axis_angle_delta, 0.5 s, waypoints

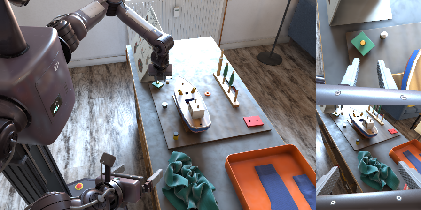R 407 -177 321, 34 79 -52, 94 -21 28, 110. L 395 503 107, -3 41 -91, 100 9 0, 32. Base. Camera 505 -553 945, -8 71 -69, 99 11 -1

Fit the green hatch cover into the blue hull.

right position: 0.0 0.0 0.0; rotation: 0.42 -0.91 0.05 0.1
left position: -2.2 3.9 -2.8; rotation: 0.77 -0.02 -0.64 20.1
base: 0.0 0.0 0.0
